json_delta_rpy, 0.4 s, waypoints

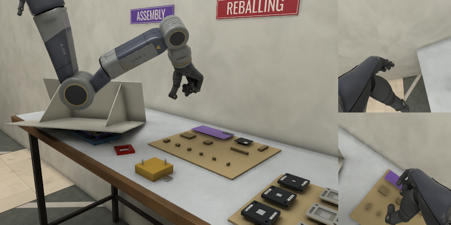R 376 -480 159, 4 17 -98, 97 -24 0, 33, tips 16 14 108, 16 80 110, 6 43 74, -10 40 66, -22 39 59. L 493 278 445, 0 0 -100, -100 0 0, 96, tips 15 12 123, 21 -106 124, 4 -106 125, -13 -107 122, -28 -104 102. Base. Camera -424 -785 335, 89 38 -25, 40 -92 1

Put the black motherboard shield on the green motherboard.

{"right": {"position": {"x": 54.5, "y": -131.2, "z": -11.3}, "rotation": {"roll": -0.1, "pitch": -0.1, "yaw": -8.5}, "thumb": {"thumb_x": -0.3, "thumb_y": 0.0, "thumb_z": 0.2}, "index": {"index_x": -0.1, "index_y": 0.1, "index_z": 0.0}, "middle": {"middle_x": 0.0, "middle_y": 0.0, "middle_z": 0.1}, "ring": {"ring_x": 0.0, "ring_y": 0.0, "ring_z": -0.5}, "little": {"little_x": 0.3, "little_y": 0.3, "little_z": -0.7}}, "left": {"position": {"x": -0.1, "y": -0.3, "z": 0.1}}}
